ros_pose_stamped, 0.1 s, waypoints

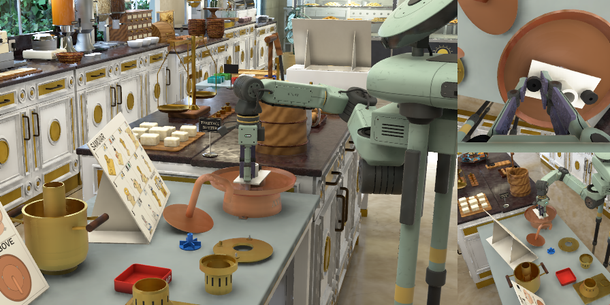R 625 -3 123, 0 0 -100, 51 -86 0, 24. Base. Camera -337 1616 668, 52 -82 -25, -84 -54 0
pose: {position: {x: 0.6249, y: -0.0029, z: 0.1227}, orientation: {x: -0.965, y: -0.264, z: -0.001, w: 0.001}}
gripper: {position: 0.0245}
base: {forward: 0.0000, left: 0.0000, turn_left: 0.000}

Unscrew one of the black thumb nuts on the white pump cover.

pose: {position: {x: 0.6237, y: -0.0039, z: 0.1228}, orientation: {x: -0.801, y: -0.598, z: -0.001, w: 0.002}}
gripper: {position: 0.0000}
base: {forward: 0.0001, left: 0.0005, turn_left: 0.000}
